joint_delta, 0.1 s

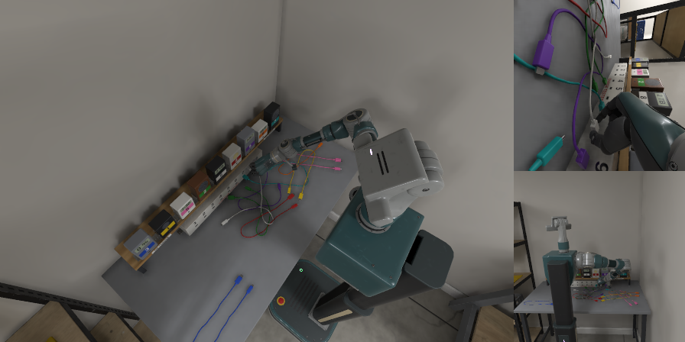R joints 60 57 -101 84 -12 15 18, 573 -205 38, 69 6 -72, -8 100 1, 9, tips 16 30 123, 15 63 126, 6 45 63, -10 43 56, -22 42 51. Torso joints 810. Base. Camera 120 353 1119, 34 -44 -83, -79 -61 0

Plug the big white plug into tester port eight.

R500500500500500500500508t499495501i500507500m500499506r500498505l500498505 B500500500
